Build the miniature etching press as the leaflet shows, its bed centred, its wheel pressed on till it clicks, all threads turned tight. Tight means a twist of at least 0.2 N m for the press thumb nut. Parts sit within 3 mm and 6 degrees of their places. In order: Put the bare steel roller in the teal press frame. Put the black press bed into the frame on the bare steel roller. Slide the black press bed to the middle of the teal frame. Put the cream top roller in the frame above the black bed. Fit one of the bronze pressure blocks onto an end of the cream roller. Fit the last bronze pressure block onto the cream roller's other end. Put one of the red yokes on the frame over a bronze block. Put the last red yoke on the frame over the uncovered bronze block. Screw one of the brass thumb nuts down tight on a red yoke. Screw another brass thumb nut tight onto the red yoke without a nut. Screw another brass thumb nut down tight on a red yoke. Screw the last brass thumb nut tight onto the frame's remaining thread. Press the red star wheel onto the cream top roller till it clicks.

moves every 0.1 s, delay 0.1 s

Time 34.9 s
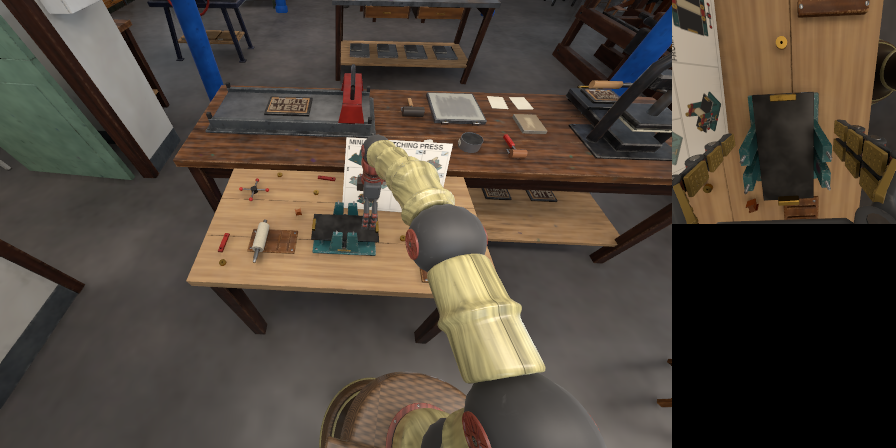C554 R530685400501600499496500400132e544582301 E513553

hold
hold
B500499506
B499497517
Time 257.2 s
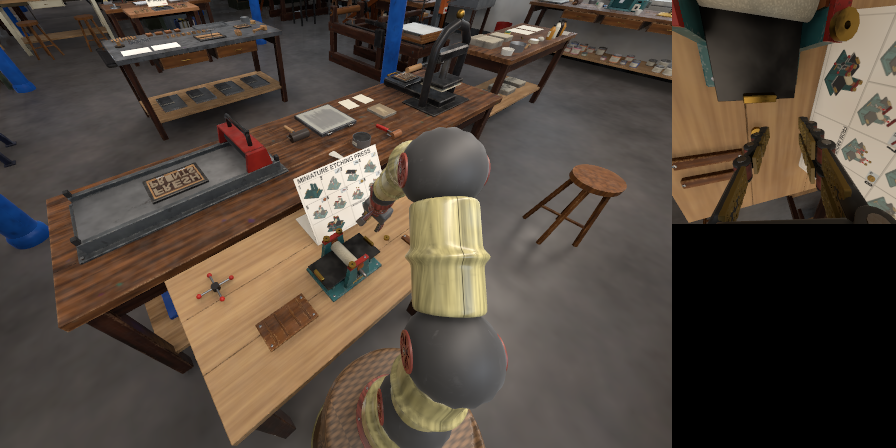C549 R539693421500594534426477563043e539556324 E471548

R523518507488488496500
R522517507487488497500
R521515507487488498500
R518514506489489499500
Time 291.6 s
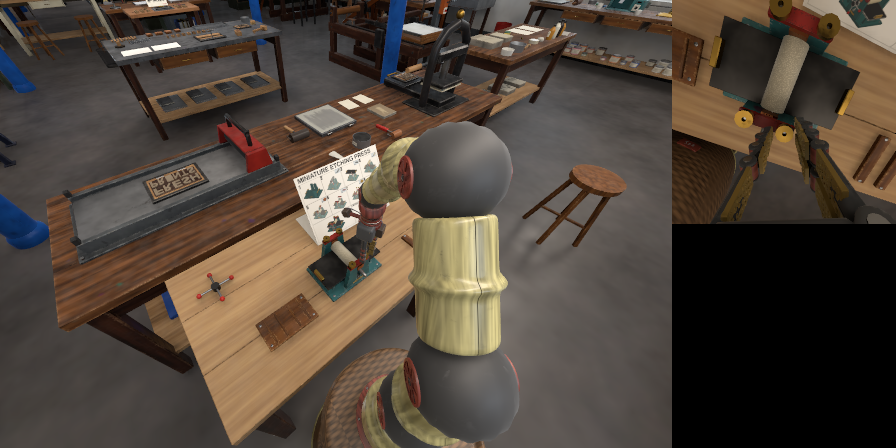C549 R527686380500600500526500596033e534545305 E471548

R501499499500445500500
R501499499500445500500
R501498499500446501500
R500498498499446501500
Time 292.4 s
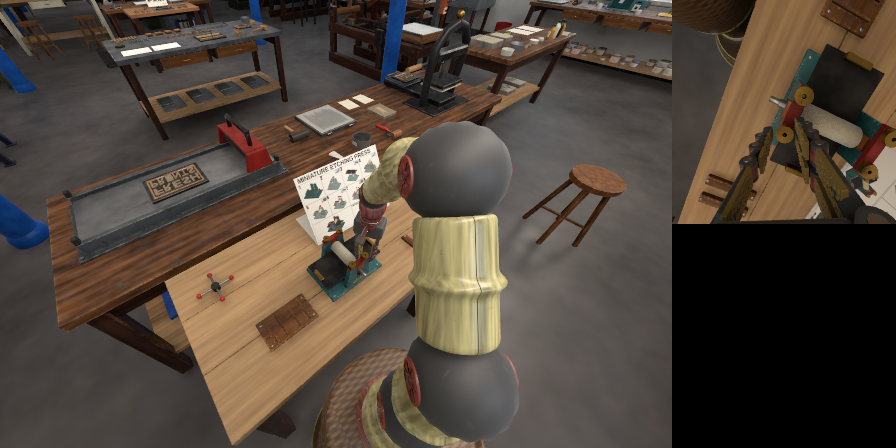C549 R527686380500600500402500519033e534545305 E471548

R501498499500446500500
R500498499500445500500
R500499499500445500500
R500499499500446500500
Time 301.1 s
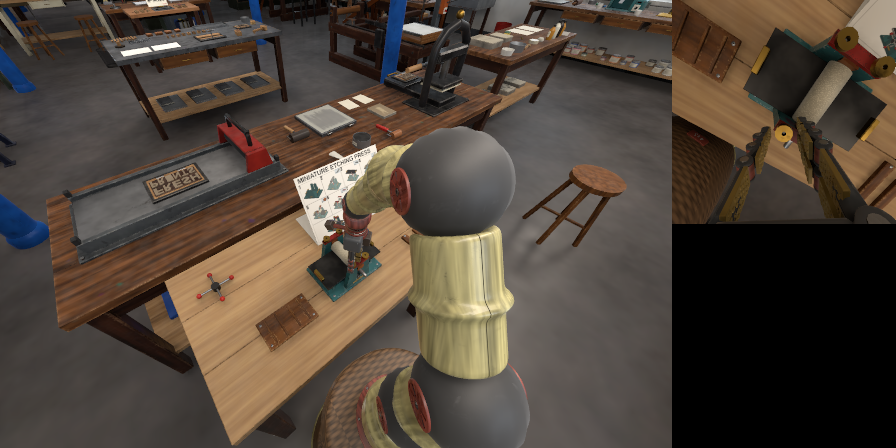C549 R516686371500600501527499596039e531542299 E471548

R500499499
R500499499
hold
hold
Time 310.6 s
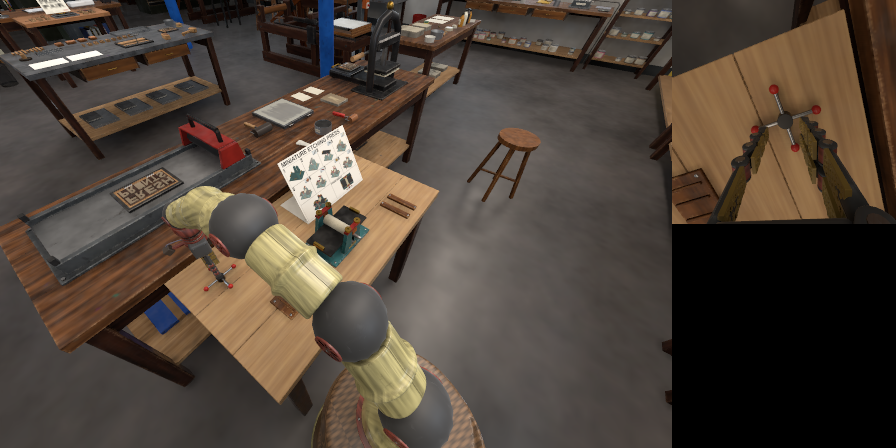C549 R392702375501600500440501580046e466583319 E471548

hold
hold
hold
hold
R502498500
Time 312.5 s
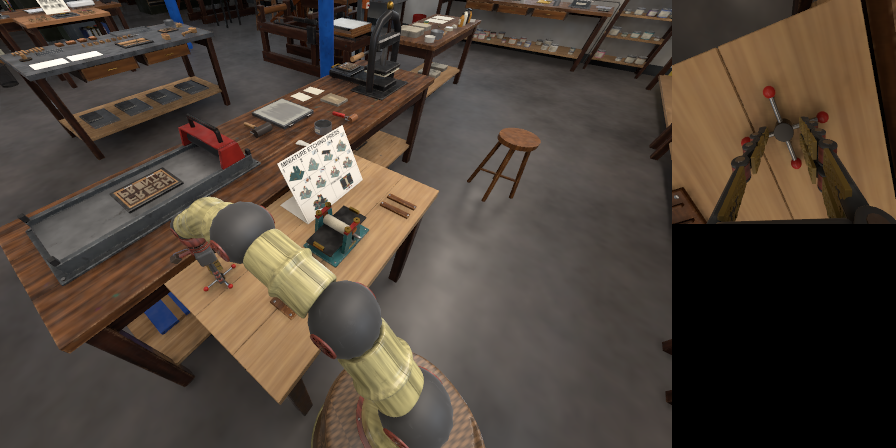C549 R391714375500600500441499581046e464589321 E471548

R501498500500500501460
R501498500500500501460
R501498500500500500460
hold
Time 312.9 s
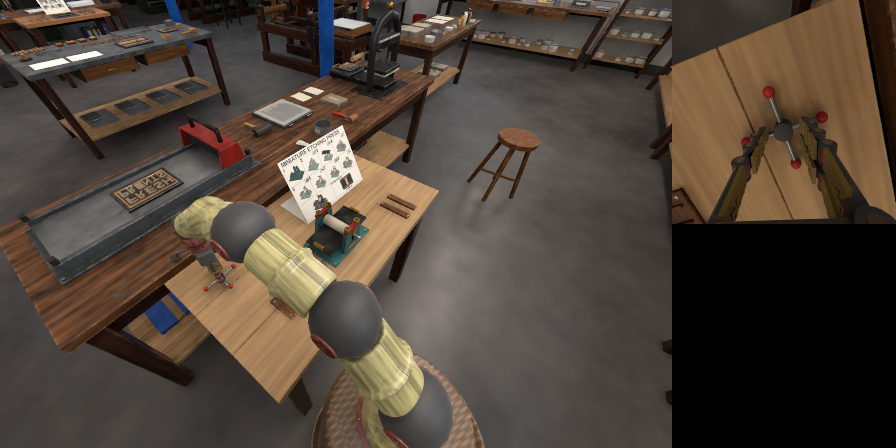C549 R391714376499600500441499581045e464589321 E471548

hold
R502498499500500500460
hold
hold
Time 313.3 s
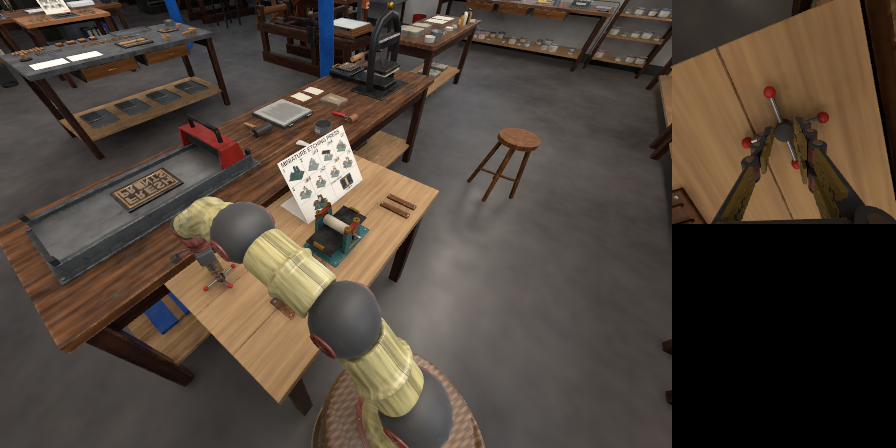C549 R391714375499600500441499581029e464589321 E471548

hold
hold
hold
hold
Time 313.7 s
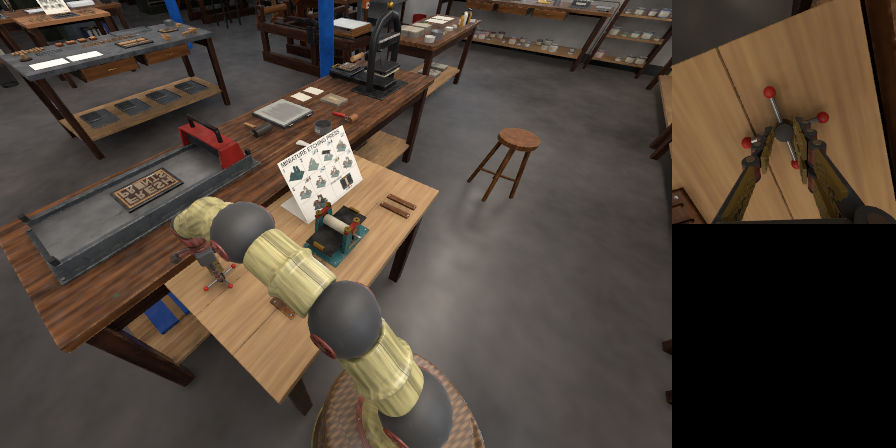C549 R391714375499600500441499581028e464589321 E471548

hold
R504488500500500501500
R509479500499500502500
R522472502498500505500
R536474504497500508500
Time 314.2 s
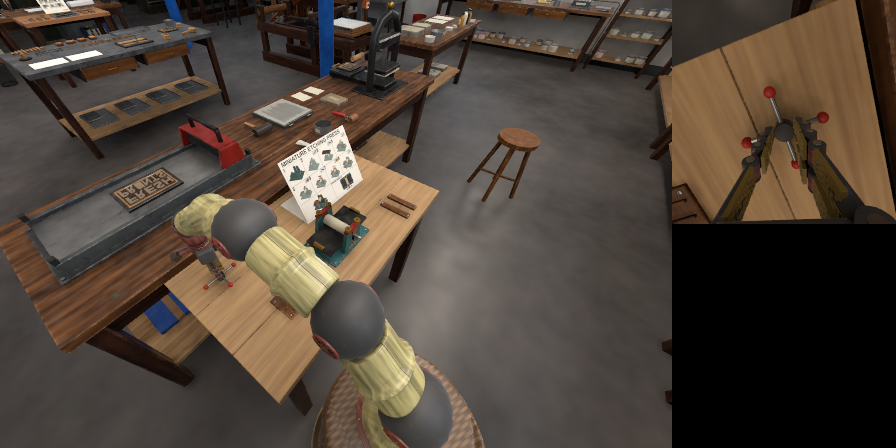C549 R394709376497600500441499581028e470582321 E471548

R546478506496500511500
R551482507496500513500
R552485507496500514500
R551484507497500514500
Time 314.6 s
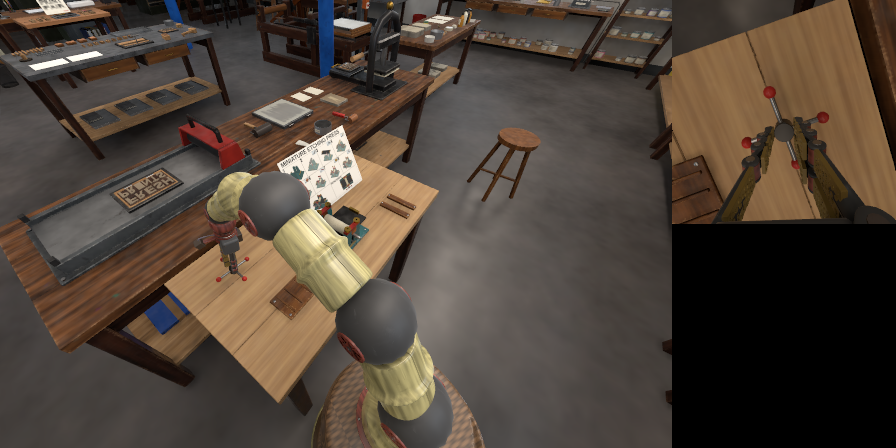C549 R413701379479598495442492581028e488568322 E471548

R551485506498500515500
R552484506499500516500
R553484507501501516500
R552484508502501516500
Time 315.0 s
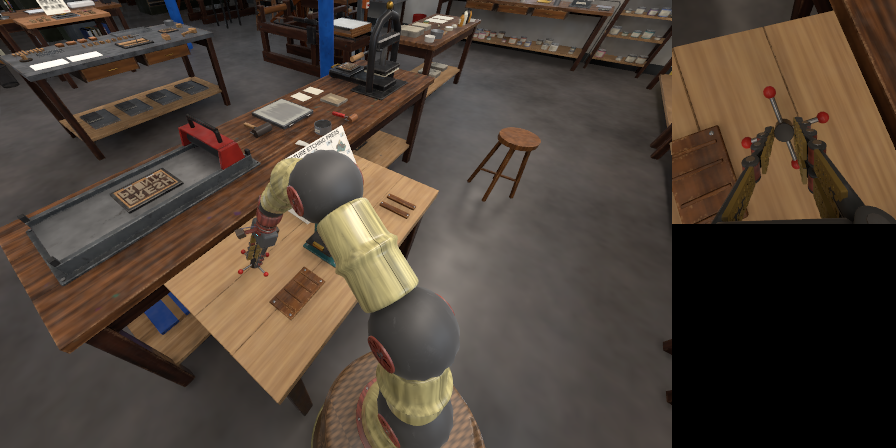C549 R435695382456590493446480582028e507561320 E471548

R551485507504501517500
R551485507506502517500
R550485507507502516500
R549485507508502516500
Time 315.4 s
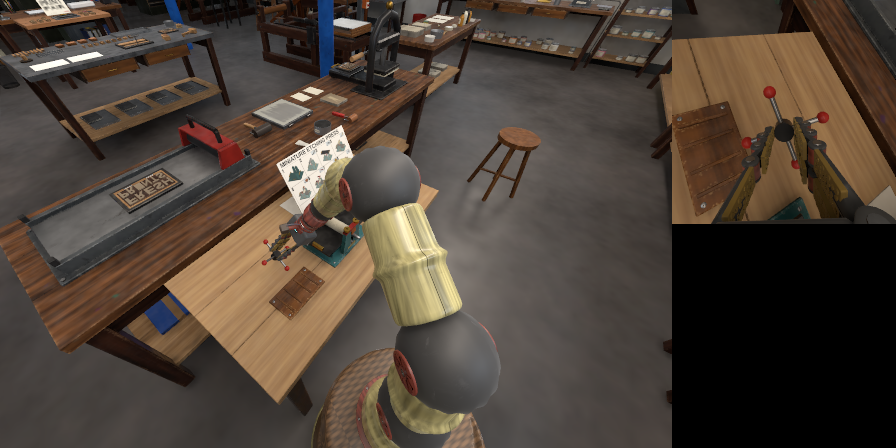C549 R457689385435576500456462581028e524560317 E471548

R547486507510503515500
R547487507511504514500
R546486506512505513500
R545486506512505513500
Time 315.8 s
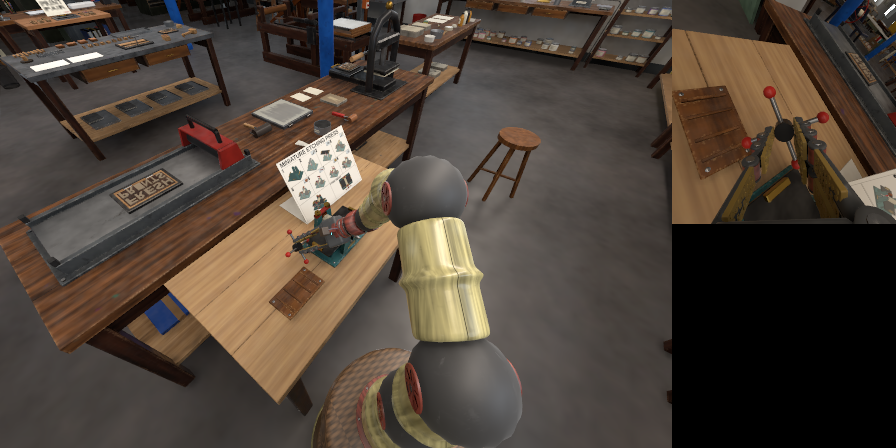C549 R477684389420558514471441575028e537562314 E471548

R544487506513505512500
R544488507514506511500
R544489507514506510500
R544492506514507509500
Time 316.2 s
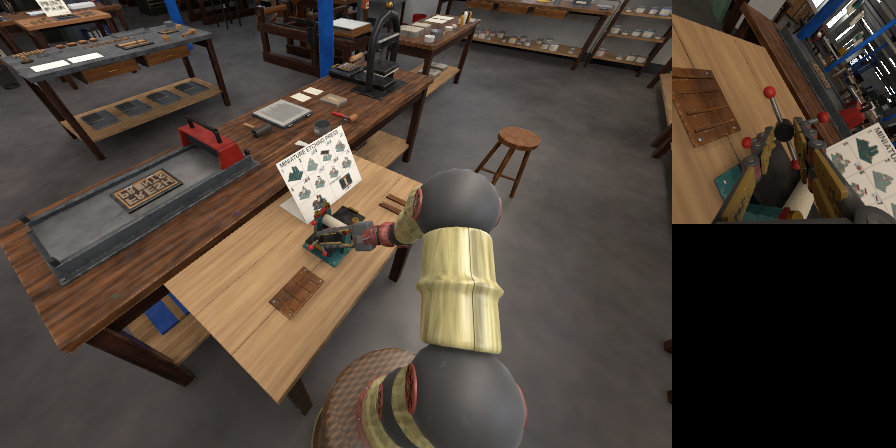C549 R497679393413538531489423563028e548567313 E471548

R544498506515507509500
R545503506515508508500
R546509507515509507500
R546515506515508506500
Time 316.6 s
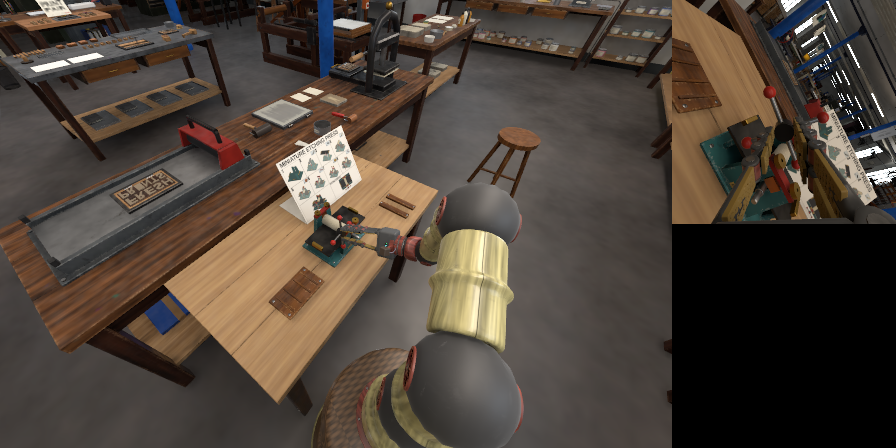C549 R517679396414518547506411545028e560577317 E471548

R541525505513507505500
R534534504511507504500
R523539503508506503500
R514539501504504501500
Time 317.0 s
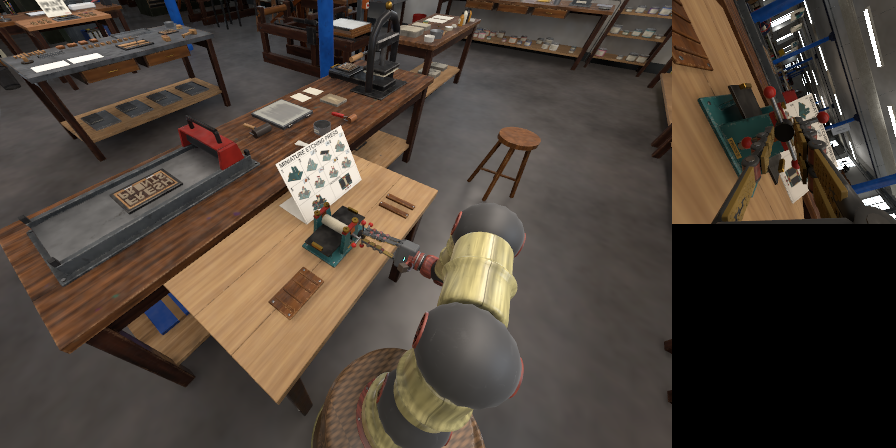C549 R533689399418503557516405528028e569592323 E471548

R507531500502502500500
R503521499501501500500
R501510499
hold
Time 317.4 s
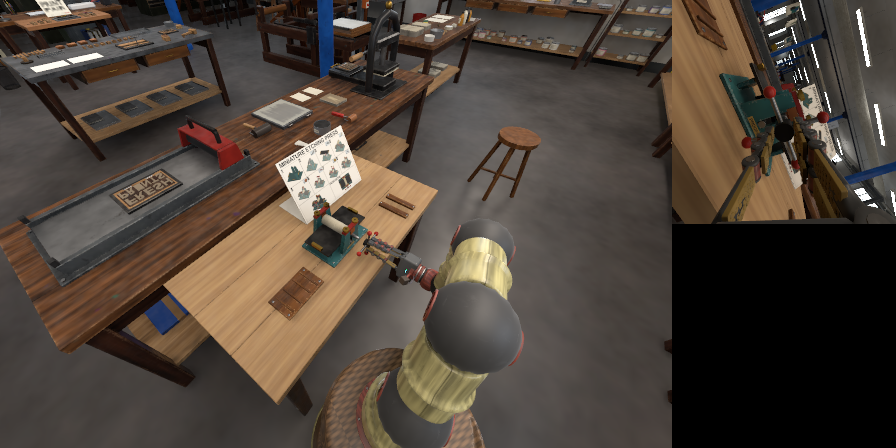C549 R537704399420499560519404522028e575607327 E471548

hold
hold
hold
hold
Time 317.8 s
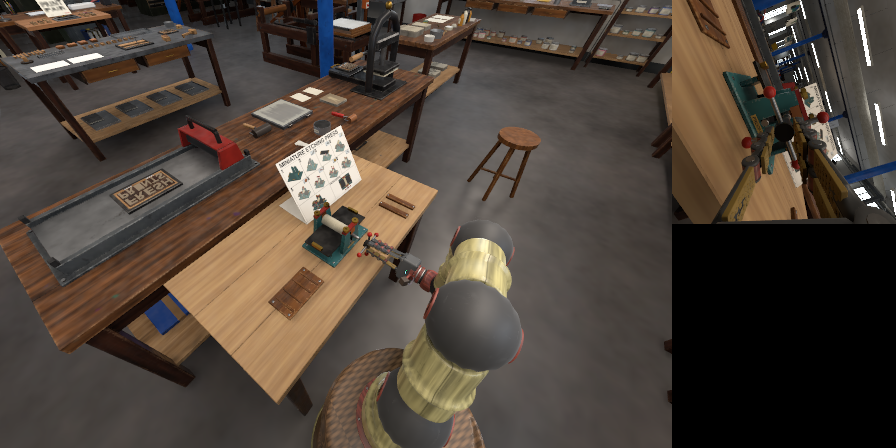C549 R537704400420499560518404523028e575607328 E471548

R499498498
R498498498
hold
hold
hold
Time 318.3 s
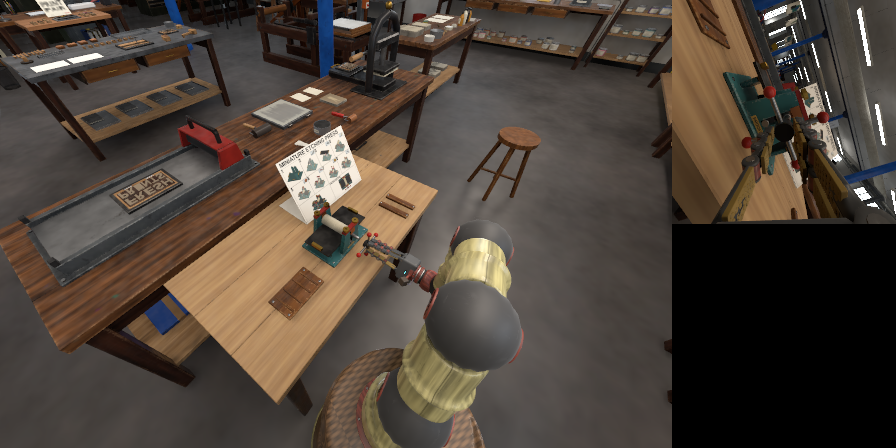C549 R537704400420499560518404523028e575607328 E471548

R499497499
R497496500
R496495502
R496495502
R496496501
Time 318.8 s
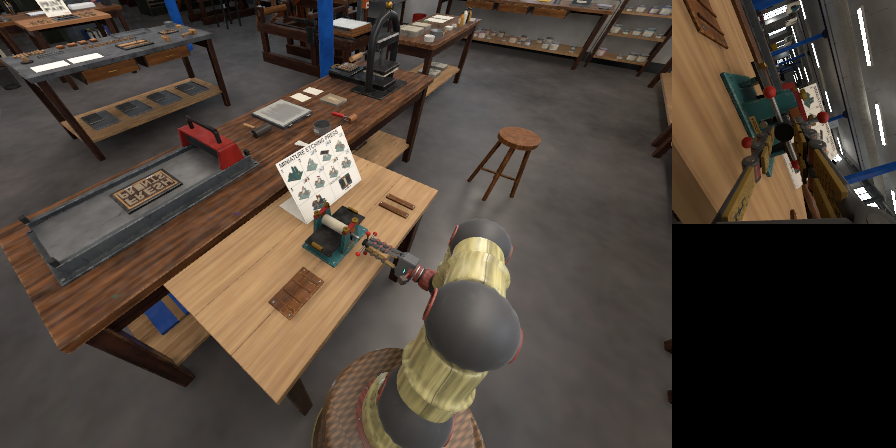C549 R536703401420499560518404523028e574606328 E471548

R496496501
R496496502
R496496502
R496497502
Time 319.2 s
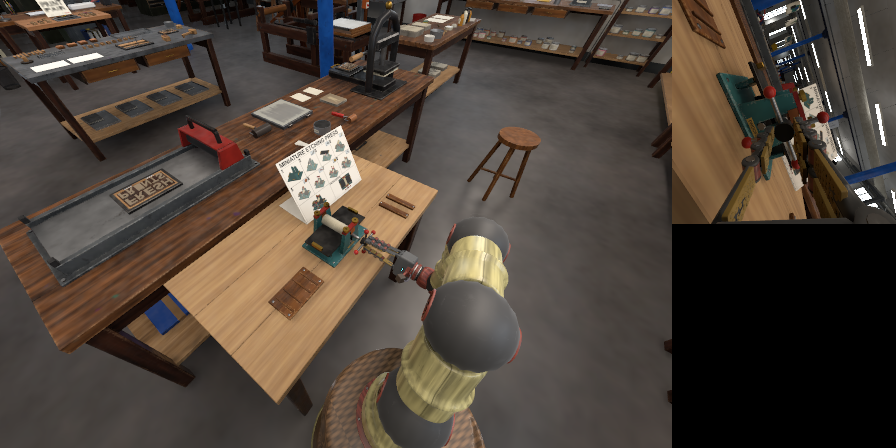C549 R534702402420499560518404523028e572605329 E471548

R495498502
R495498502
R495498501
R496498501
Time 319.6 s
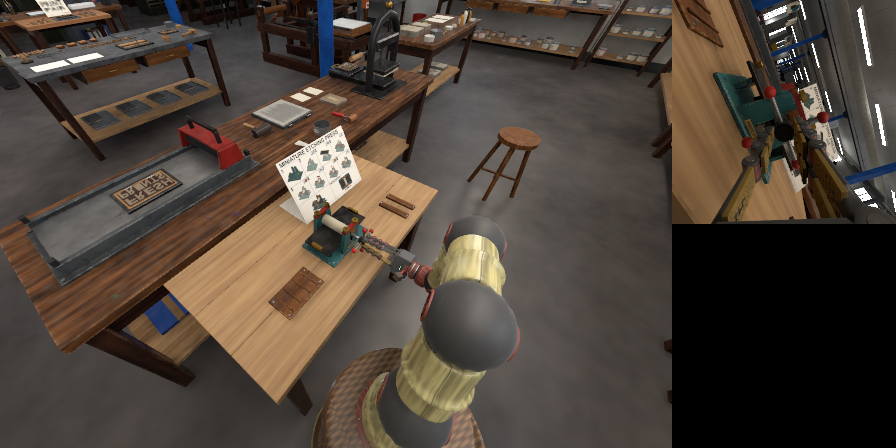C549 R532702403420499560518404523028e571605329 E471548

R496498502
R496497502
R495497502
R495498502
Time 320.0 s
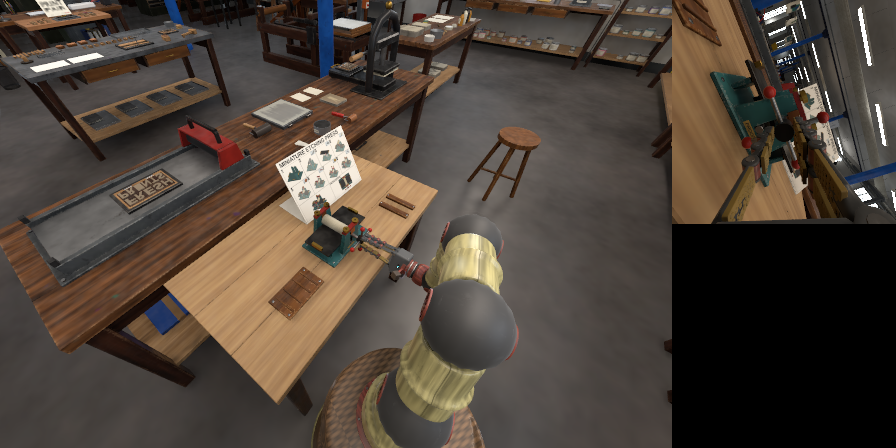C549 R530702405420499560518404523028e570605330 E471548

R495498502
R496498501
Re496502497
hold
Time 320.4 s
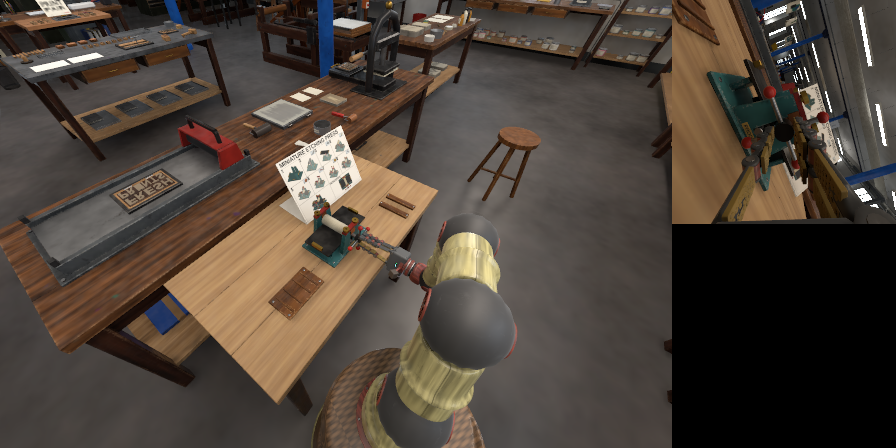C549 R529702406420499560518404523028e569606330 E471548

hold
hold
R497498501501499499500
R495498503
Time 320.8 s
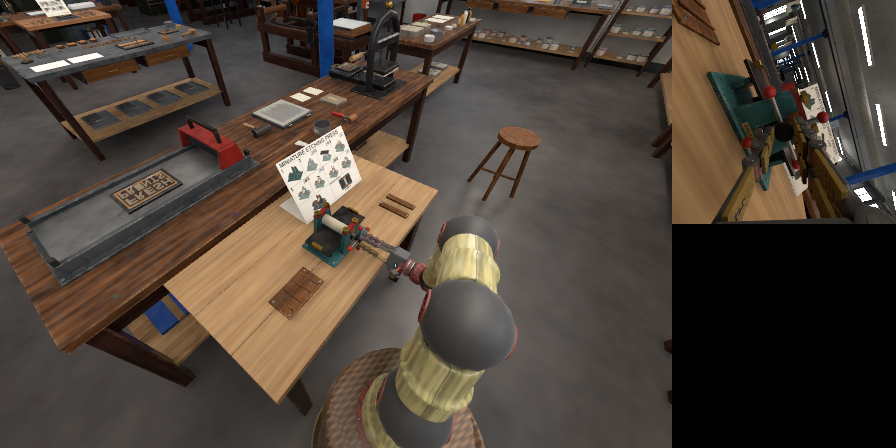C549 R529702406420499560518404523028e568606330 E471548

R494498504
R494498503
R494498503
hold
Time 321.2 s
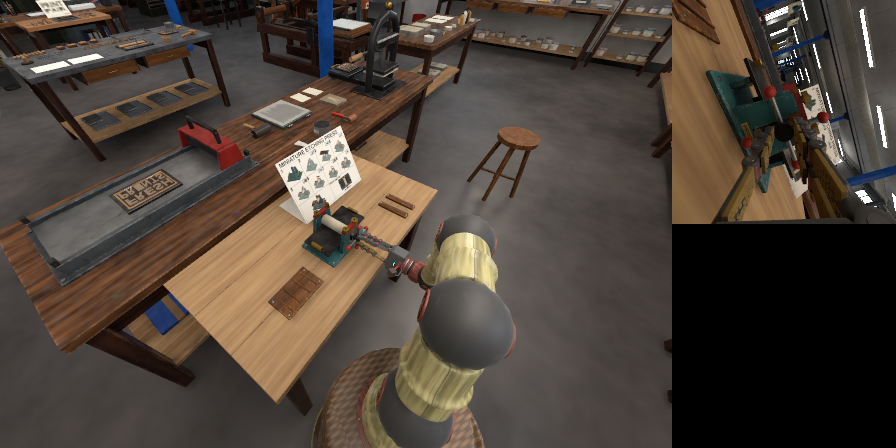C549 R527702407420500559517404522028e567606332 E471548

hold
R496498501
R498498500
R500498498500500500500
R501498497
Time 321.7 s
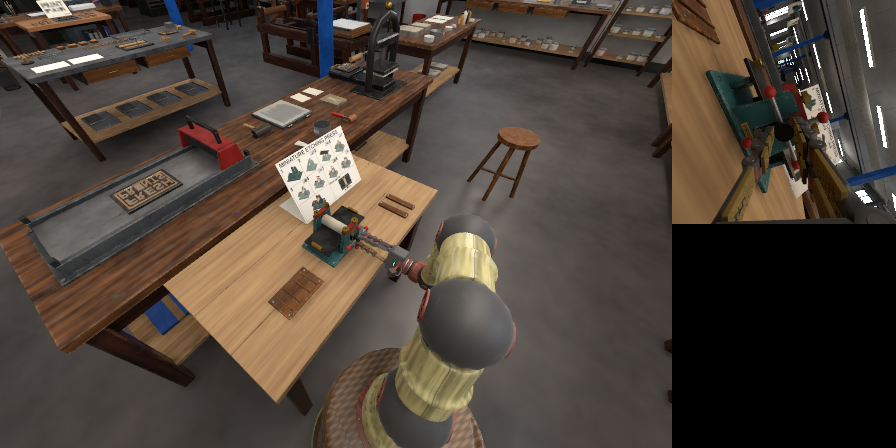C549 R528702407420500559517404522028e567606331 E471548

R501498497
hold
hold
R501498497500500500516
hold
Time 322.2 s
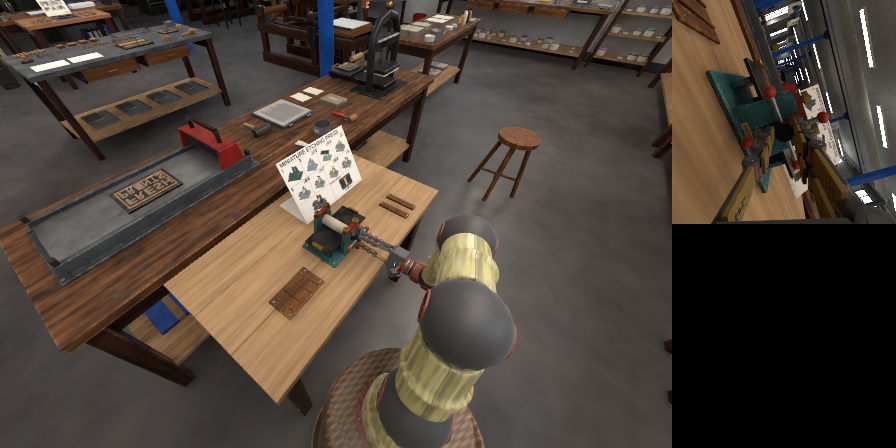C549 R528702406420500560517404522028e568605330 E471548

hold
hold
hold
hold
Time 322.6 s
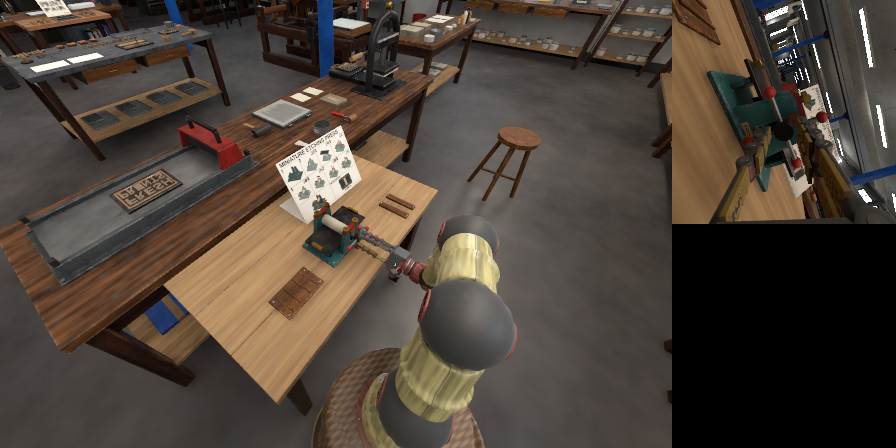C549 R529702406420499560517404522045e568605331 E471548

hold
hold
R503498496
R510498491
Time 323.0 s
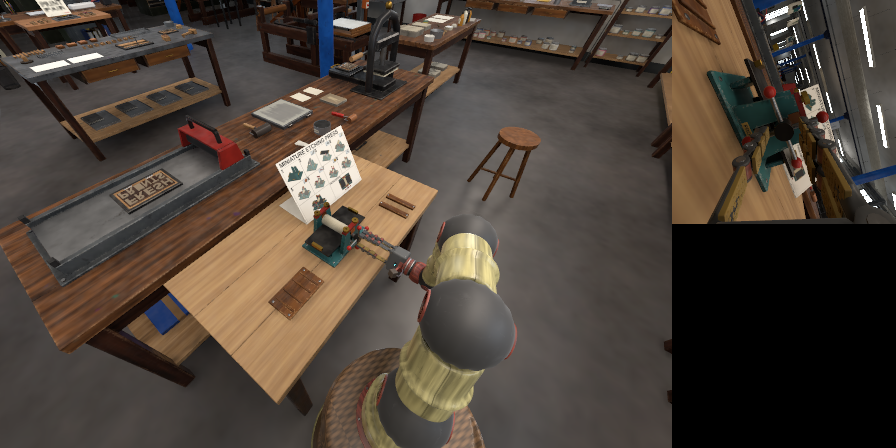C549 R529702406420500559517404523044e569605330 E471548

R518498485500500500536
R524498480
R527498478
R526498479
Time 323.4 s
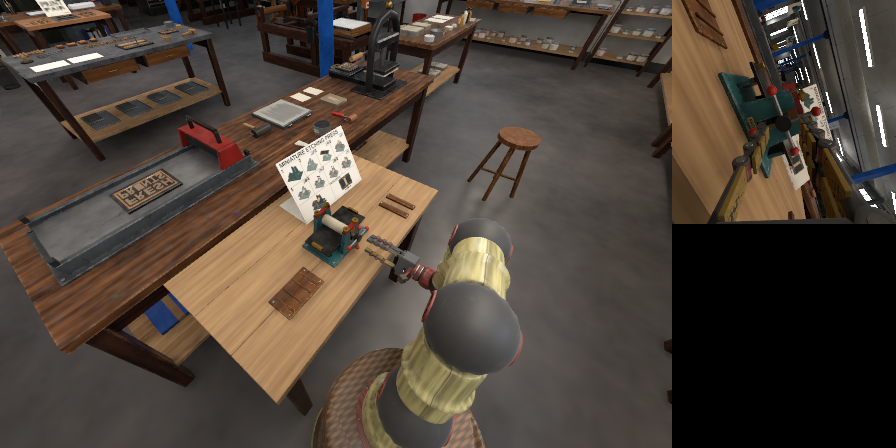C549 R539702399420500560517404523049e575605326 E471548

R521498482
R515499487
R509499492
hold
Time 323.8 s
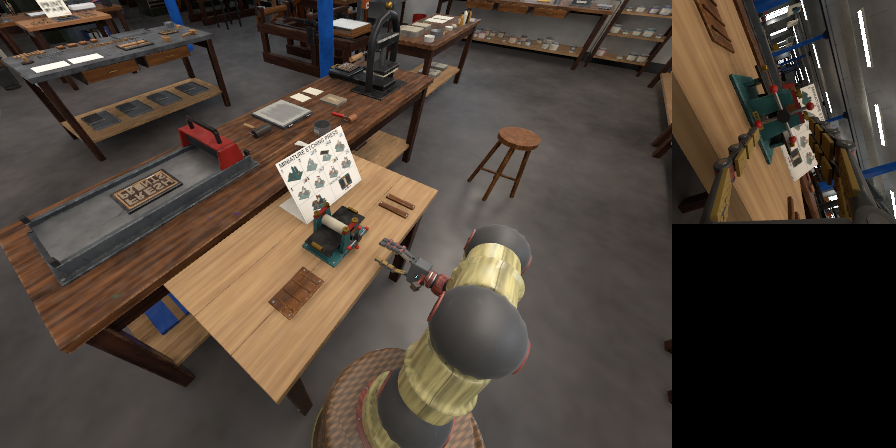C549 R546702393420500560517404523081e580605323 E471548

R500498498
hold
hold
hold
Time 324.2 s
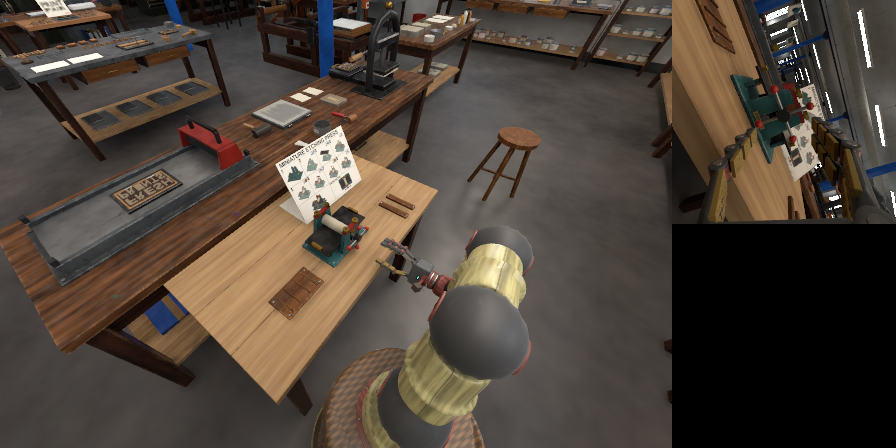C549 R546702393420500559517404523080e580605323 E471548

hold
hold
hold
hold
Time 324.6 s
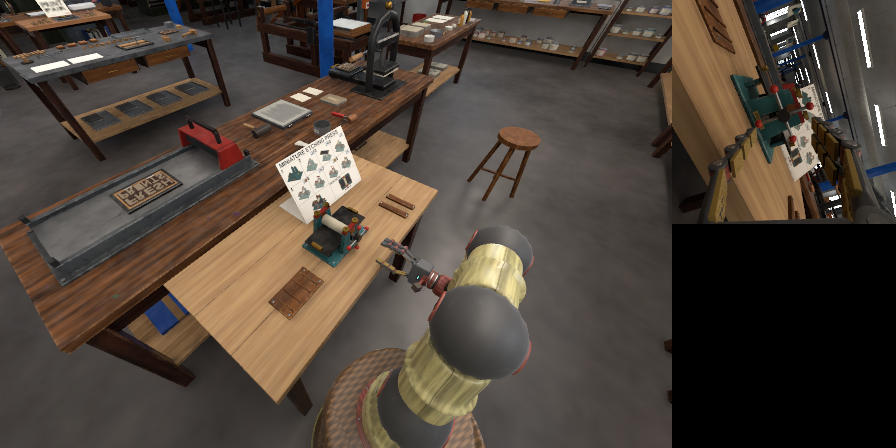C549 R546702393420500559517404523080e580605323 E471548

done
